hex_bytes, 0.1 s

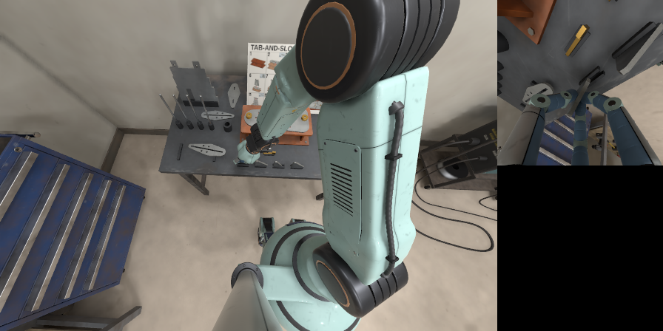R -33 675 299, -33 94 10, 12 15 -98, 3, tips 0 -13 146, 4 5 146, -8 5 145. Base. Camera 1500, 0 93 37, 100 0 0

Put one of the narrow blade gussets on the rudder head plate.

8077D27B080C82F649FF7800800800800800800800800800800800800
